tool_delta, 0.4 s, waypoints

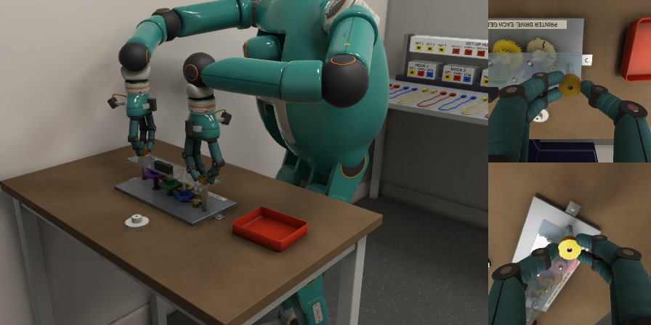R -265 406 1191, 1 100 1, 21 -1 98, 19, tips 0 -20 145, 12 15 146, -12 16 146. L -89 406 1004, 1 100 0, 70 -1 -72, 19, tips 0 21 145, 12 -14 146, -12 -16 147. Base. Camera 506, 0 35 94, 100 0 0

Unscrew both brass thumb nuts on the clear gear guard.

R500500500500500500507t500496500i500504500m500504500 L500501499500500500507t500504500i500496500m500496500 B500500500
